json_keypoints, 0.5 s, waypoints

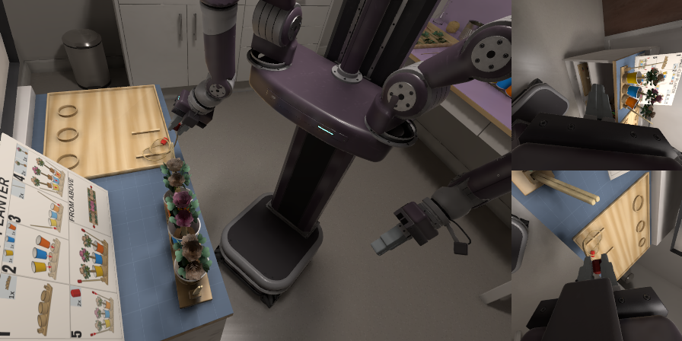R 326 -278 181, 22 -49 -85, 58 -64 51, 18. L 246 327 180, 64 -31 -70, 45 -59 67, 0. Base. Camera 729 242 762, -58 -34 -75, -64 76 15
{"right": {"points": [300.3, -219.0, 282.3, 315.3, -265.7, 171.1, 337.1, -289.8, 190.6]}, "left": {"points": [169.5, 364.3, 264.4, 250.6, 321.1, 186.6, 241.5, 332.9, 173.2]}, "base": [0.0, 0.0, 0.000]}

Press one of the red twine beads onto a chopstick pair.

{"right": {"points": [295.8, -172.1, 307.8, 332.2, -229.7, 208.5, 349.9, -231.0, 217.8]}, "left": {"points": [169.5, 364.4, 264.3, 250.6, 321.1, 186.6, 241.6, 332.9, 173.2]}}
